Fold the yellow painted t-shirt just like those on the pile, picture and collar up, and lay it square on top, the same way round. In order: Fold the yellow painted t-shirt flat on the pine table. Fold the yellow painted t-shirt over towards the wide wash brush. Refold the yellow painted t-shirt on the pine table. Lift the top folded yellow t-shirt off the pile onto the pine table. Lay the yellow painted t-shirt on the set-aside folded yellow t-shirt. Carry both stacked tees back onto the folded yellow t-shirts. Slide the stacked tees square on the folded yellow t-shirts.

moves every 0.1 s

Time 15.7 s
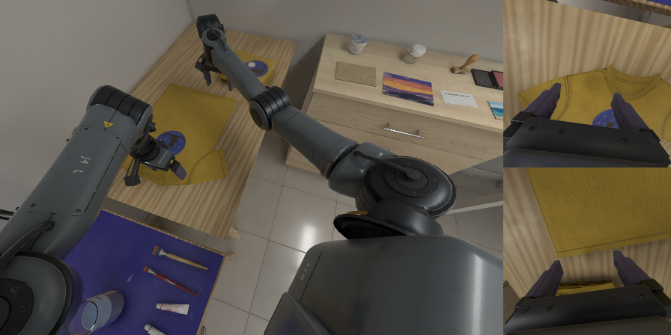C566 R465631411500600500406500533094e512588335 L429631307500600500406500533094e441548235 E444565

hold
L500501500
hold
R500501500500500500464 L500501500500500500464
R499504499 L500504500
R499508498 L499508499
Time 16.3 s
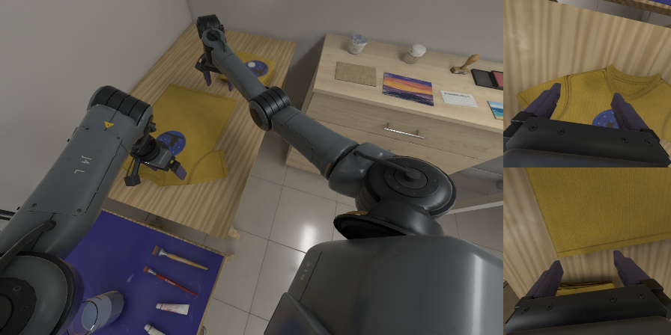C566 R465632411500600500406500533094e512589335 L429632307500600500406500533094e441549235 E444565

R499511498 L499511498e496501497
R499513498 L499512498e496498496
R499513497 L500512499e497502498
R499513497 L499513499501500501500
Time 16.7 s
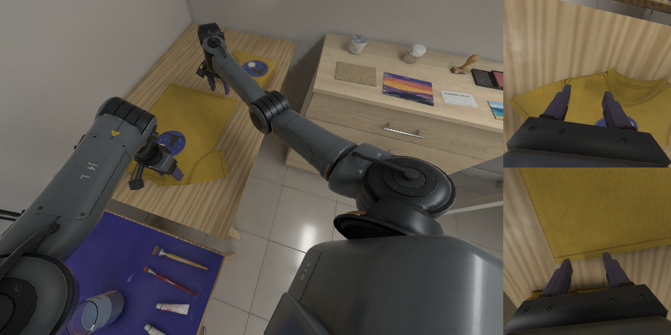C566 R465637410500600500406500533058e512592334 L429637307500600500406500533058e440550235 E444565

R499513498500499499500 L499514499
R499513498 L499513499
R499511498 L499511499
R500510499 L499509499
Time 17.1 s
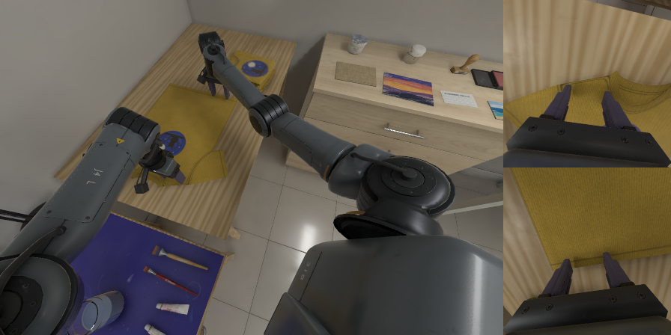C566 R464643409501600500405501533058e511594333 L428642306500600501406499533058e438553234 E444565

R500506499 L500506499
hold
hold
hold
hold
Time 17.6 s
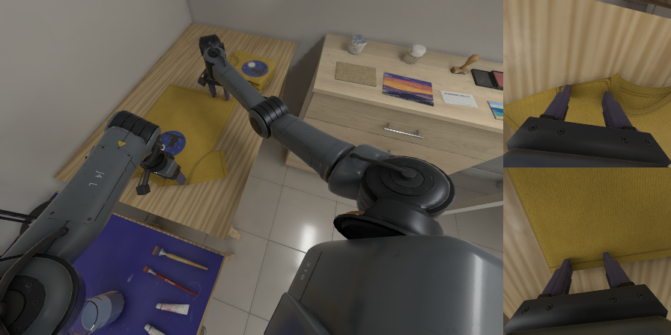C566 R464644409501600500405501533058e511594333 L428644306499600501406499533058e438554234 E444565

R500502500 L500502500
R500504500 L500503500
R500504500 L500504500
R500504500 L500503500
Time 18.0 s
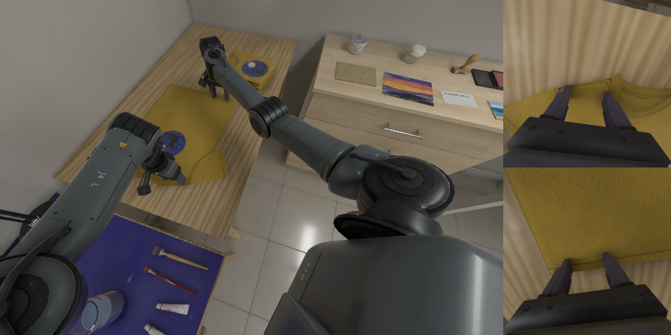C566 R464645409501600500405501533058e511594333 L428645306500600501406499533058e438554234 E444565

R500503500 L500503500
R500504500 L500503500
R500505500
L500502500
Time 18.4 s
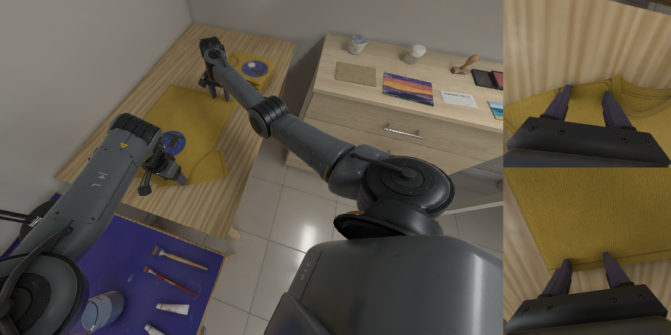C566 R464646409500600500405500533058e511594333 L428646306500600501406499533058e438555234 E444565

L500503500
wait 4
R501504499500500500493 L500503499500500500493
hold
L500503499500499500493
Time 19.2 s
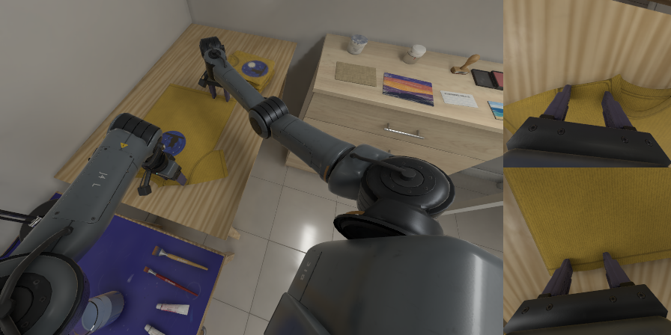C566 R464646409500600500405500532058e511595332 L428646306500600501406500533058e438555234 E444565

R501505499
hold
hold
R501504498500500500494 L501503499499500500494
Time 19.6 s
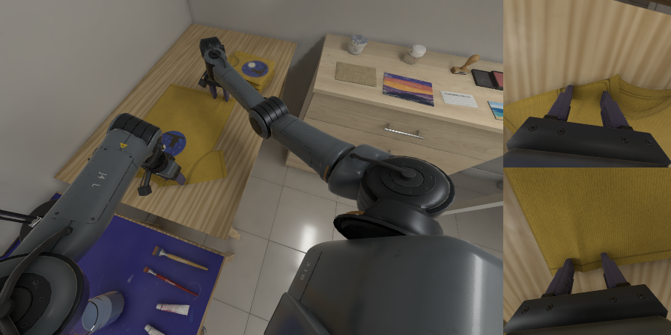C566 R464646409500600500405500532051e511595332 L428646306500600501405499532051e438555234 E444565

hold
R501505498
R501505498
hold
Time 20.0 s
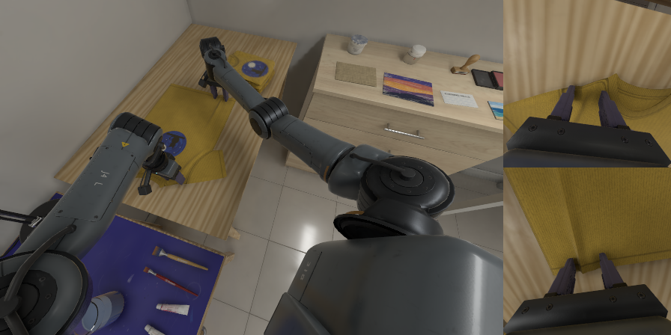C566 R464646409500600501405500532046e511595332 L428646306500600500405499532045e438555235 E444565

L501504498
R501505498499500499494 L502504498500501500493
hold
R501504498500501500494
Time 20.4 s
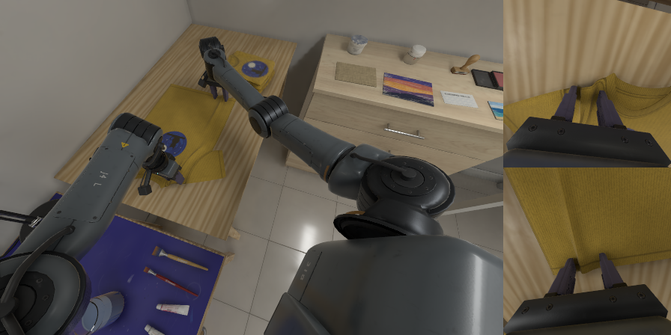C566 R464646409501600500405501532045e511594332 L428646306499600501406499533038e438555234 E444565

hold
R502505498
hold
R502505498499500500493 L501504497499500500495
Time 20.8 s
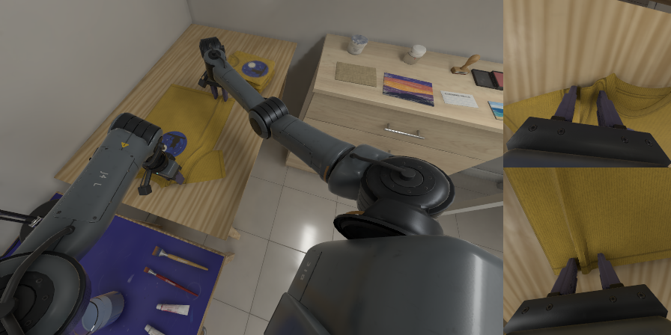C566 R464646409500600501406500533040e511595332 L428646306499600501406499533038e438555234 E444565

hold
L501505498500500500495
hold
L501504497
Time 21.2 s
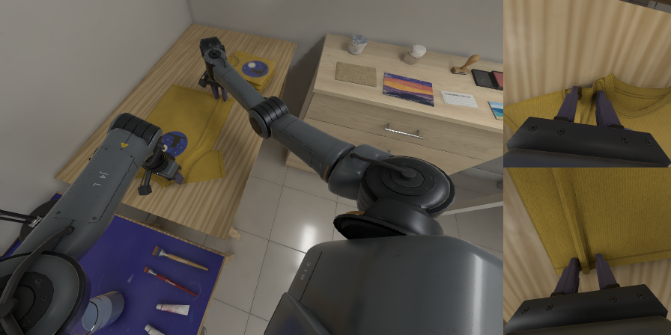C566 R464646409500600500406500533033e511595332 L428646306499600501406499533034e438555234 E444565

hold
R501504498500500499494 L501504497499500500493
hold
hold
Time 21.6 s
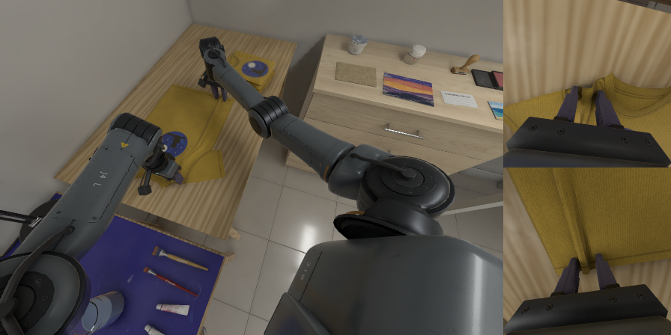C566 R464646409501600500406500533033e511594332 L428646306499600501406499533034e438555234 E444565

L501504497499500500504
R502505498
hold
R502505498499500500494 L502505498500500500494
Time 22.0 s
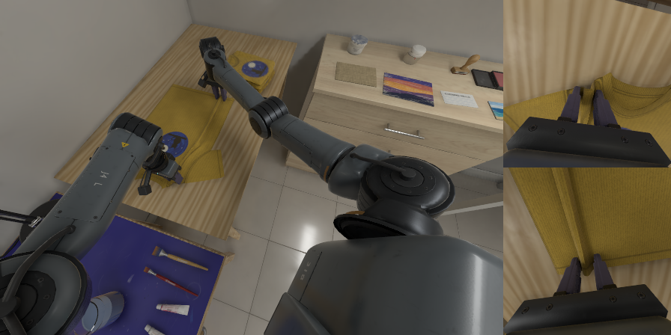C566 R464646409500600500406500533022e511594332 L428646306499600501406499533027e438555235 E444565

hold
hold
L502504498
hold
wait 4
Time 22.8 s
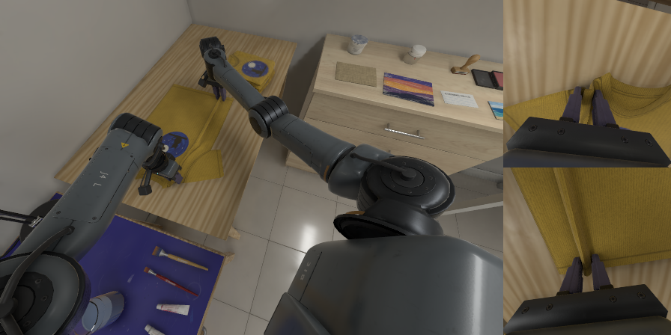C566 R464646409500600500406500533022e511594332 L428646306499600501406499533021e438555234 E444565

hold
R502505498500500500494 L501504498499500499494
hold
R502505498500500499494
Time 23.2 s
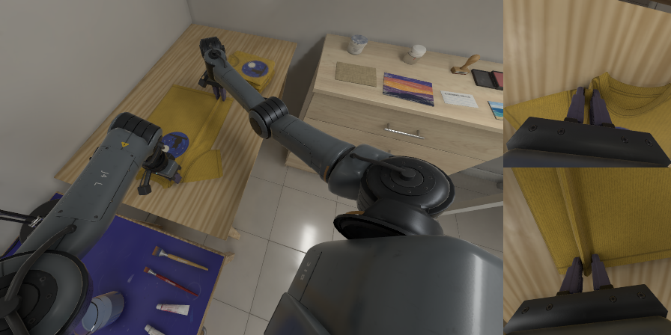C566 R464646409500600500406500533021e511595332 L428646306500600500406500533015e438555235 E444565

hold
hold
hold
R502505498499500500492 L501504497500500500492
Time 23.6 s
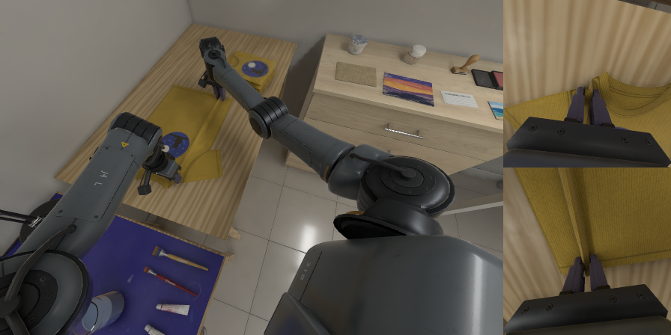C566 R464646409500600501406500533016e511595332 L428646306500600500406500533015e438555235 E444565

L501504497500500500492
R501505498500500500503 L501504497500500500492
hold
hold
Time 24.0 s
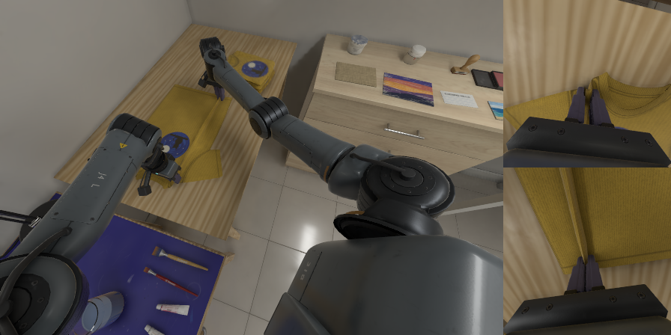C566 R464646409500600501406500533009e511595332 L428646306500600501406499533008e437555234 E444565

L502504498499500500500
R502504498499500499495
R502505498
hold
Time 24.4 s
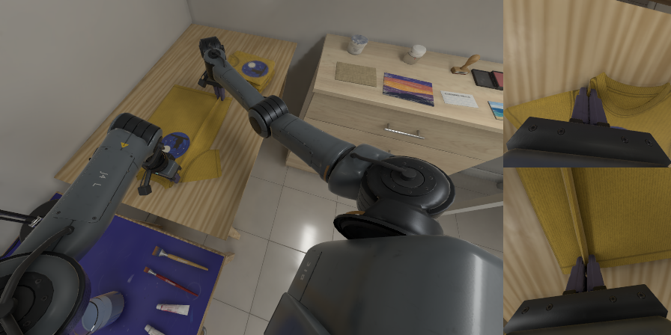C566 R464646409501600500406500533009e511594332 L428646306499600501406499533006e438555234 E444565

R502505498500500500500
hold
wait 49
R502504498
R502502498 L501502498
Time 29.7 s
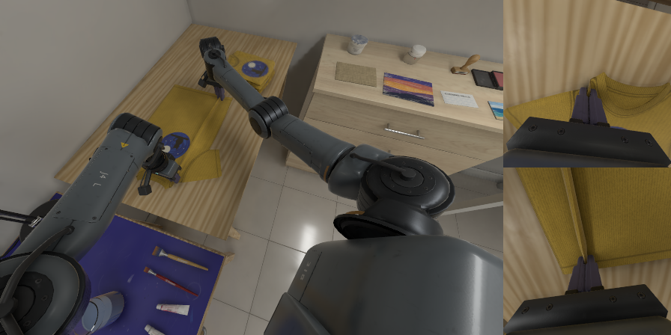C566 R464646409500600500406500533005e511594332 L428646306499600501406499533006e438555234 E444565

R502499498e500494500 L501498498e500496501
R501494499e500489500 L501493498500500500495e500491501
R500488500e500486500 L500489499e500487500
R500484501e500485500 L500485500e500485500
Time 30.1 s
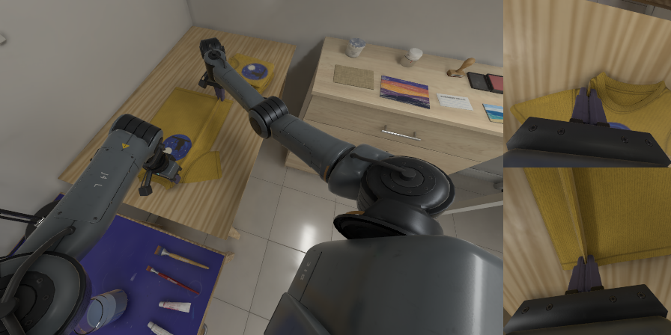C566 R464647409501600500406501533005e511595333 L428647306499600500406499533006e438556235 E444565

R499481500e500483500 L500481500e501482501
R500479500e500481500 L500479500e501480501
R500476500e500480500 L500476500e501478500
R500477500e500481500 L500478500e501480500
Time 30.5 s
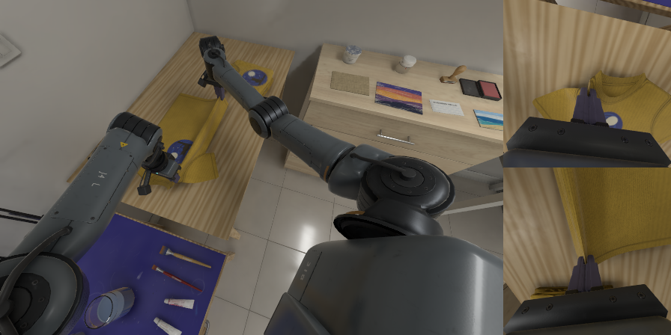C566 R464645409501600500406500533005e511595333 L428645306499600501406499533004e438556234 E444565

R500481500e500481500 L500481500e501482501
R500482500e501480500 L500481500e501481501
R500479500e500479500 L500479500e501479500
R500480501e500481500 L500481500e500480500
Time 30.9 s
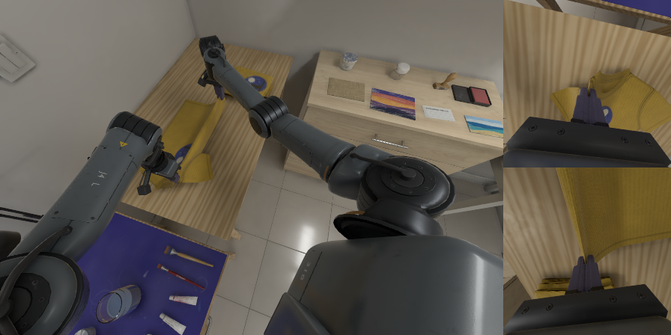C566 R464645409501600500406500533005e511595333 L428645306499600501406499533004e438555234 E444565

R500483500e500483500 L500483499e500483500
R501484500e500483500 L500483499e500483501
R500483500e500482500 L500483500e501483501
R500482500e500482500 L500482500e501482501
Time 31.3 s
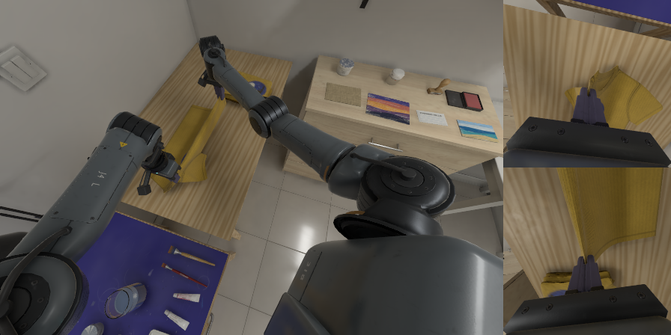C566 R464645409501600500406501533005e511595333 L428645306499600501406499533004e438556234 E444565

R500482500e500482500 L500482500e501482501
R500480500e500481500 L500480500e501481501
R500480500e500481500 L500480500e501481501
R500481501e500481500 L500480500e500481500
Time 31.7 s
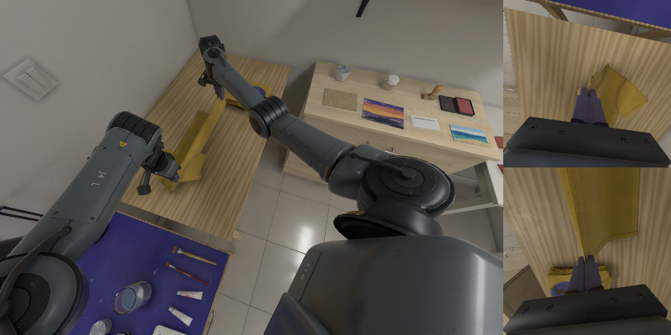C566 R464645409501600500406501533005e511595333 L428645306499600501406499533004e438555234 E444565

R500483500e500482500 L500483500e500482501
R500482500e501482500 L500483500e501482501
R500480500e500481500 L500480500e501480501
R500481500e500481500 L500481500e500481500
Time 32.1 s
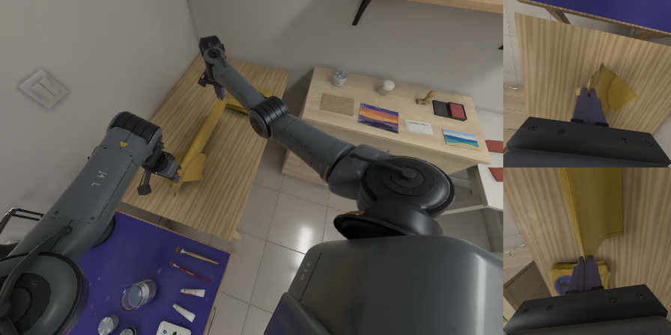C566 R464645409501600500406501533005e511595333 L428645306499600501406499533004e438555234 E444565

R499480500e500480500 L499480500e500481500
R500480500e500480500 L500480499e500480500
R500480500e500480500 L500480500e501480500
R500480500e500480500 L500480500e501480501
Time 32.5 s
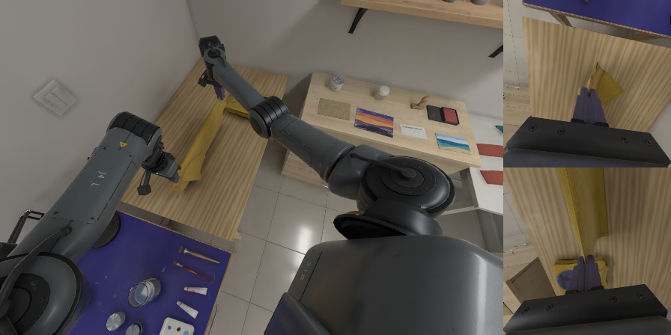C566 R464645409501600500406501533005e511595333 L428645306499600501406499533004e438556234 E444565

R500480500e500480500 L500480500e501480501
R500481500e500480500 L500481500e501481501
R500480500e500480500 L500480500e500480500
R500479500e500480500 L500479499e500479500
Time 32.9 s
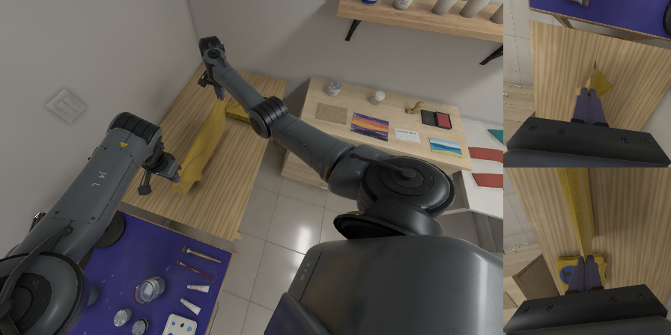C566 R464645409501600500406501533005e511596332 L428645306499600501406499533004e438556234 E444565

R500479501e500480500 L500478500e500479500
R500481501e500481500 L500480500e501481501
R500483500e500482500 L500483500e501483501
R500482500e500482500 L500483500e501482501
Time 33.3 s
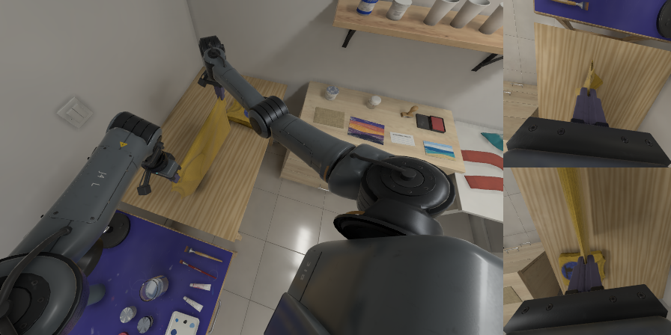C566 R464645409501600500406501533005e511595333 L428645306499600501406499533004e438556234 E444565

R500481500e500482500 L500482500e501482501
R500481500e500482500 L500481500e500482500
R500481500e500481500 L500481500e500481500
R500482500e500481500 L500481499e501481501
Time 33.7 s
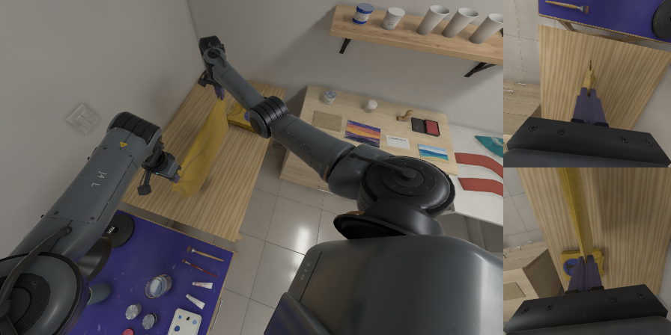C566 R464645409501600500406501533005e511595333 L428645306499600501406499533004e438556234 E444565

R500481500e501481500 L500481500e501481501
R500479500e501480500 L500479500e501480501
R500479501e500478500 L500479500e501479501
R500482501e500479500 L499482500e500481501
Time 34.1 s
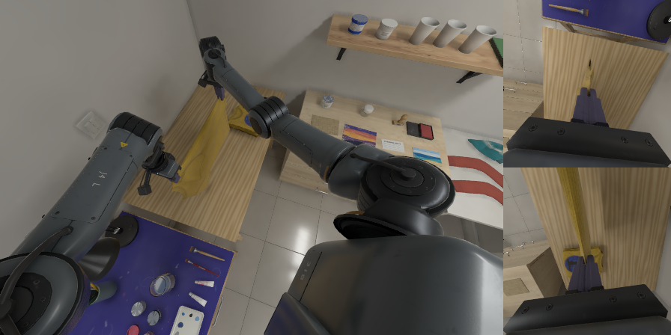C566 R464646409501600500406501533005e511596333 L428646306499600501406499533004e438556234 E444565

R500485500e500480500 L500486500e500483501
R500488500e500485500 L500488499e501487501
R500492500e500491500 L500491499e501491500
R500495500 L500495500
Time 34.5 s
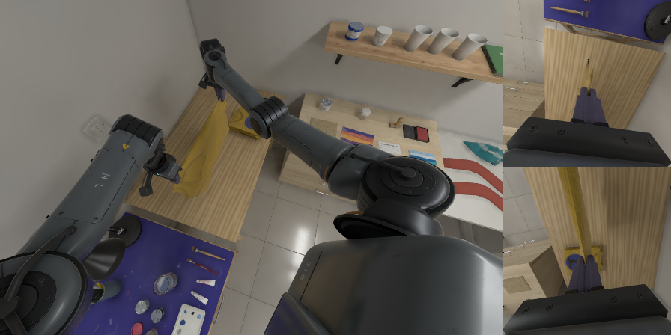C566 R465647409501600500406501533005e511595332 L428647306499600500406499533004e438556235 E444565

hold
L500499500
R500499500
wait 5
R500498500 L500498500
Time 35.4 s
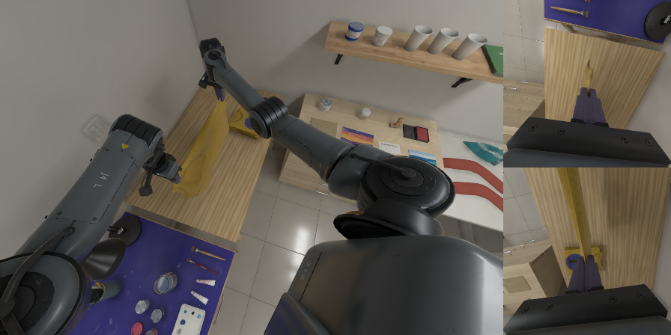C566 R464647409501600500406501533005e511595332 L428647306499600501406499533004e438556234 E444565

R500494500e500494500 L500494500e501494501
R500487500e500485500 L500486500e501486501
R499479501e500479500 L500479500e501480501
R499474501e500478500 L500475500e501477500
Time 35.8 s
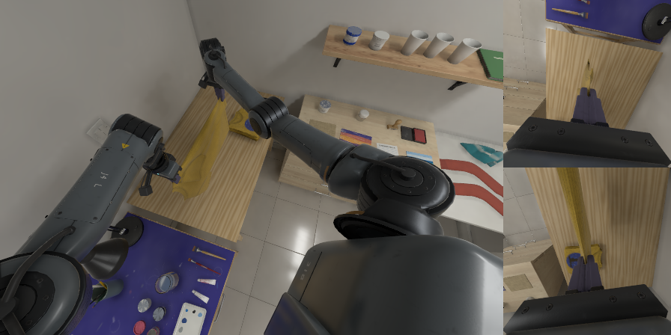C566 R464647409501600500406501533005e511595332 L428647306499600501406499533004e438556235 E444565

R500474500e500480501 L500475500e501477500
R501478500e500481500 L500478500e501480500
R501481500e500481500 L500481499e501481501
R500482500e500481500 L500482500e501481501
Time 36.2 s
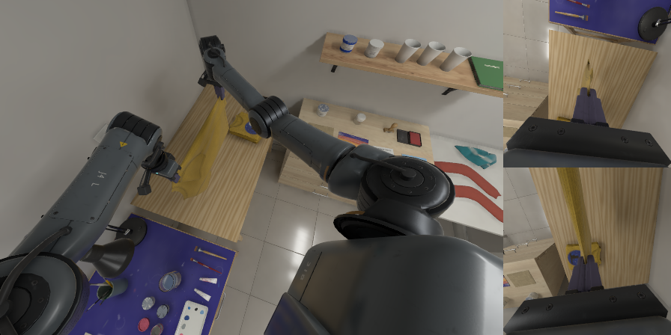C566 R464645409501600500406501533005e511594333 L428645306499600500406499533004e438555234 E444565

R500482500e500481500 L500481500e501482501
R500484500e500482500 L500483500e500483501
R500490500e500485500 L499490500e501487501
hold
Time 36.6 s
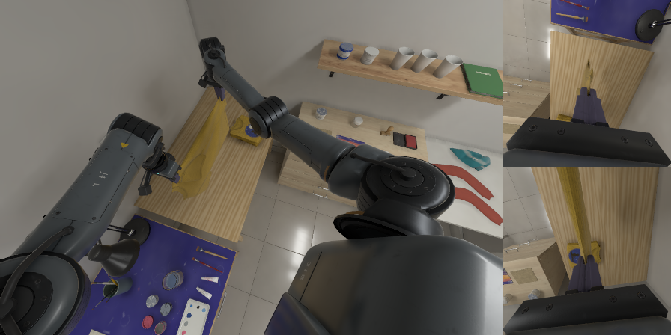C566 R464646409501600500406501533005e511594332 L428646306499600501406499533004e438555235 E444565

hold
hold
hold
hold
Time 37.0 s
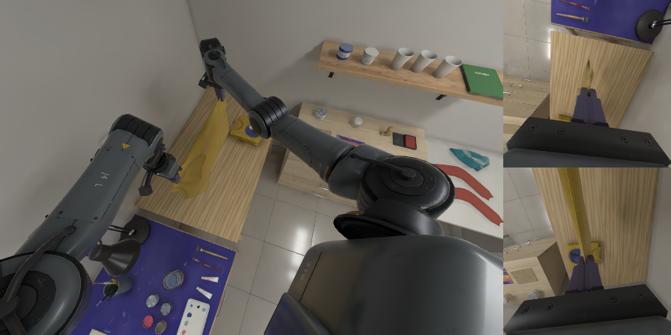C566 R464647409501600500406501533005e511594332 L428647306499600501406499533004e438555235 E444565

hold
R505502496500500501500 L504501496
R511504491501501501500 L509504491500501501500
R515507487501501501500 L512506488500501501500
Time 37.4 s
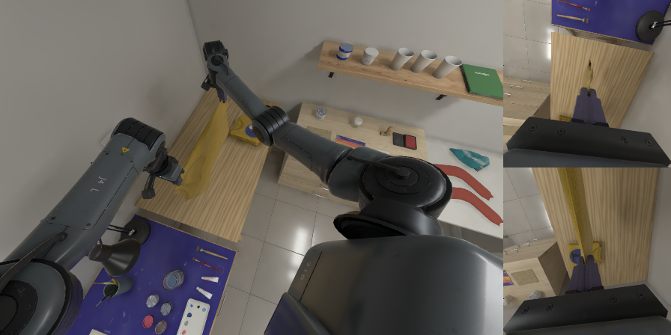C566 R468648406500600501406499534005e514602331 L431648303498600501406498534004e436555233 E444565

R516507487500501502500 L512506489501501501500
R517507486500501502500 L512506489501501501500
R518507485500502501500 L513507487500501501500
R520508484500502501500 L514507486500502502500
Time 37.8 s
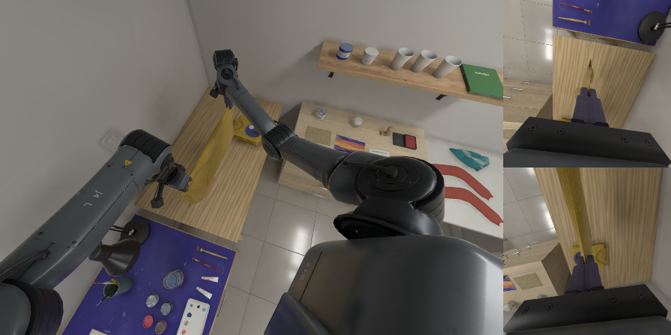C566 R475651400497600502407497536005e521616326 L436651298497600502407496535004e431555229 E444565

R520508484501502502500 L515507486
R521509483501502502500 L515508485501502502500
R521509483500501502500 L515508485501502502500
R522508482500501502500 L516508485500502502500
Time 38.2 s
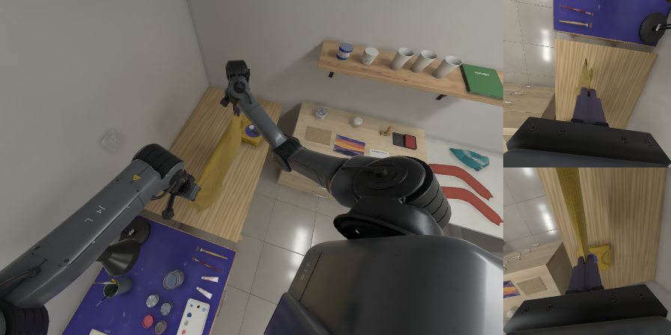C566 R485655392494600503408493538005e531628320 L443655291493600503408493538004e427555225 E444565

R523509482501502502500 L517509484500502502500e496499496
R523510481501502502500 L517509483501502502500e496500496
R523510481500502502500 L516509484501502502500e496501496
R524509481500502502500 L517509484501502502500e498502498
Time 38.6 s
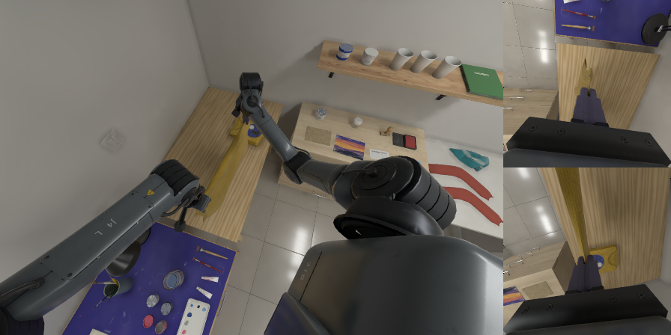C566 R495659383491599505409489540005e541637312 L450659284490599505409489541004e425556224 E444565

R524509481501502502500 L518509484501502502500
R523510481501502502500 L518509483500502502500
R523510481501502502500 L517509483500502502500
R524509481501502502500 L517509484501502502500
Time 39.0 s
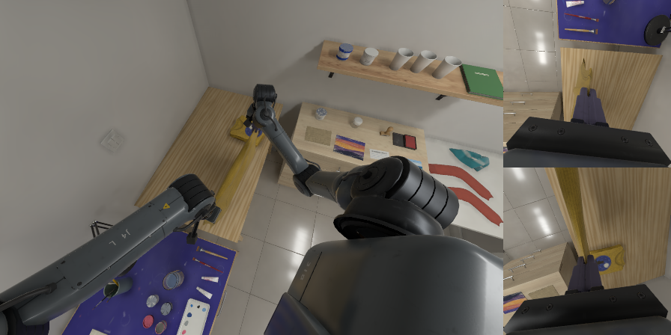C566 R505663374487599507411486543005e551644302 L458663277487599506411486543004e425558224 E444565

R524509481500502502500 L517509483501502502500
R523510481500502502500 L517509484501502502500
R522509482501502502500 L516509485501502502500
R522509482501502502500 L516509484501502502500e505503506
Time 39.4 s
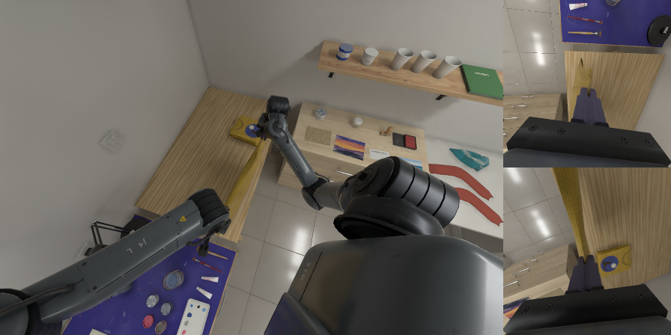C566 R516668366484598509413482545005e559649291 L465667269485598509413483545004e426561225 E444565

R522509483501502502500 L515508485501502502500
R521508483501502502500 L515508486500502502500
R520508483501502502500 L515508485500501502500
R520508485 L514507486501501502500
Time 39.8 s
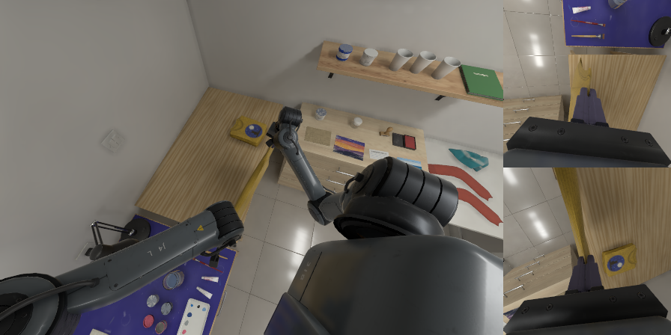C566 R524671359482598511414479547005e563651278 L471671263483598510414480547004e429564228 E444565

R518508485500501501500 L514507487501502502500
R517506486500502502500 L513506489500502502500
R516506487501502502500 L512506489500501502500
R515506489501501501500 L510506490501501501500
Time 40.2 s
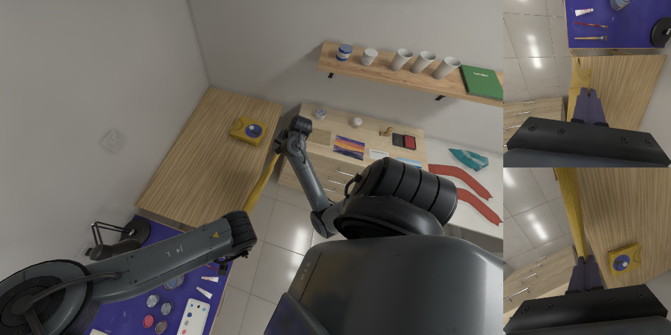C566 R532675352479597512416476549005e564652268 L477675257480597511416477549004e432567231 E444565

R513505490500501501500 L509505490501501501500e508502507
R507503494e499503490 L505502495500501501500
R502501498e498500495 L502500499
hold
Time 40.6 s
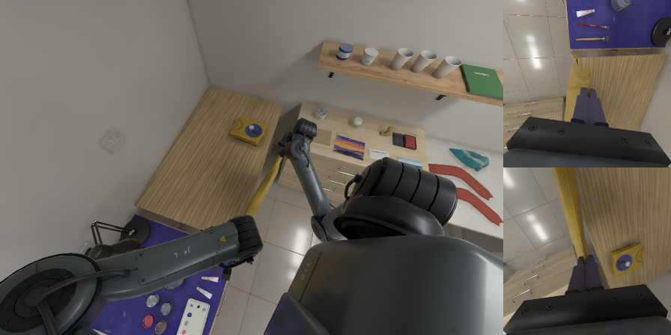C566 R535675349479597512417476549005e564652263 L479675255479597512416476549004e435566233 E444565

hold
hold
hold
hold
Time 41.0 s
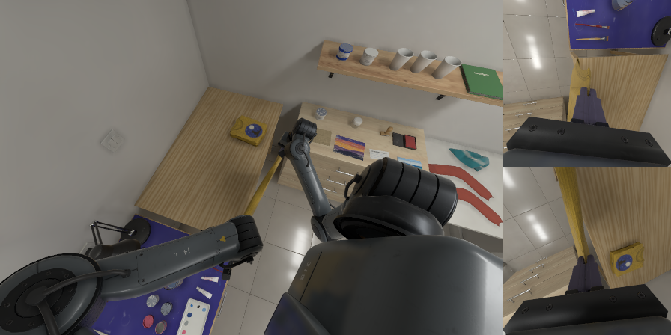C566 R535675349479597512416476549005e564652263 L479675255479597512416476549004e435566233 E444565

hold
hold
hold
hold
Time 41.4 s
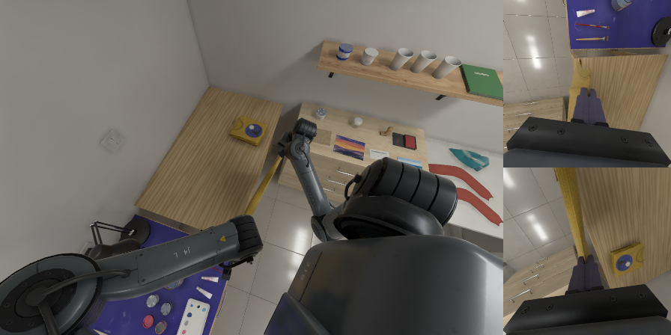C566 R535675349479597512416476549005e564652263 L479675255479597512416476549004e435566233 E444565

hold
hold
hold
hold
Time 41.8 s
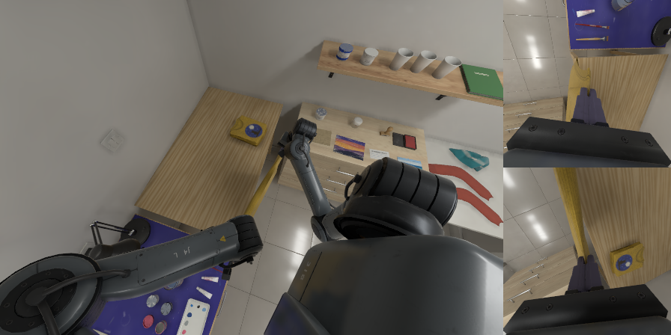C566 R535675349479597512416476549005e564652263 L479675255479597512416476549004e435566233 E444565

hold
hold
hold
hold
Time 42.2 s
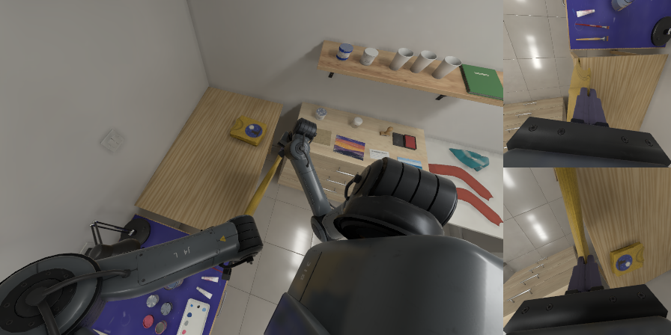C566 R535675349479597512416476549005e564652263 L479675255479597512416476549004e435566233 E444565

hold
hold
R499500501 L499501500
R495505503 L493506502
